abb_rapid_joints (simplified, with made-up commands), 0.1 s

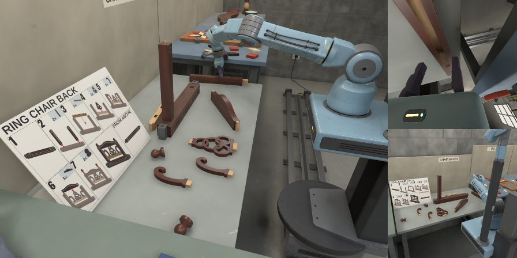R joints 6 78 -60 60 23 81 99, 608 -364 72, -20 -19 -96, 11 -98 17, 54. Torso joints 464. Base. Camera 386 1045 573, 22 -82 -53, -96 -27 1
MoveAbsJ [6.3,77.6,-59.8,60.3,23.1,80.9,98.6], v10, fine, tool0;
g_MoveTo 53.7;
Set_torso [464.3];
Set_base [0.0,0.0,0.0];

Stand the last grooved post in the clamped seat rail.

MoveAbsJ [6.4,77.7,-59.7,60.4,23.3,80.6,98.6], v30, fine, tool0;
